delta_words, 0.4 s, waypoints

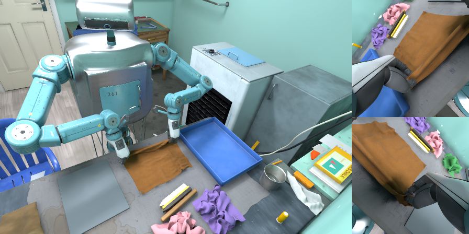R -187 766 604, -21 94 27, 58 34 -74, 0, tips 14 46 121, 22 53 125, 4 52 124. L 38 767 745, -14 94 31, -38 -34 86, 0, tips 17 -44 122, 21 -57 125, 5 -52 122. Base. Camera 814, 6 64 77, 100 -9 0

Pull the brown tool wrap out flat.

R left 8 down 3 away 11 tipaway 2 tipleft 1t504516492i497484493m500495497 L left 7 down 3 away 12 tipaway 2 tipleft 1t501484493i499517493m500502499 B500500500
